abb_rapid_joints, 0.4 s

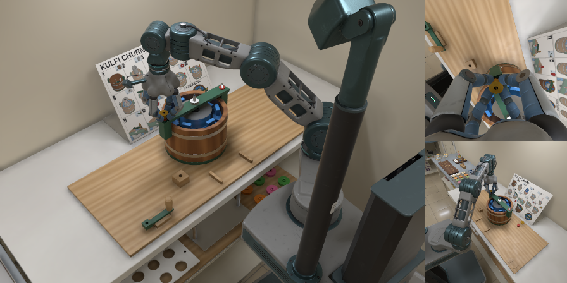R joints 47 -87 40 48 -2 92 102, 542 188 213, 0 0 -100, 49 -87 0, 22, tips 0 -20 156, 20 0 156, 0 20 157, -21 0 157. Torso joints 580. Base. Camera -372 686 1039, 59 -44 -68, -60 -80 0
MoveAbsJ [47.4,-87.2,40.3,47.6,-1.8,92.1,102.2], vmax, fine, tool0;
g_MoveTo 21.8;
Set_thumb [0.0,-20.5,156.0];
Set_index [20.3,0.0,156.5];
Set_middle [0.0,20.4,157.2];
Set_ring [-20.6,0.0,156.8];
Set_torso [579.8];
Set_base [0.0,0.0,0.0];

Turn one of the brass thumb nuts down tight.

MoveAbsJ [45.6,-86.9,38.5,51.0,9.1,90.5,147.9], vmax, fine, tool0;
g_MoveTo 6.9;
Set_thumb [0.0,7.4,138.1];
Set_index [-20.9,0.0,124.9];
Set_middle [0.0,-23.6,123.5];
Set_ring [22.2,0.0,124.2];
Set_torso [582.4];
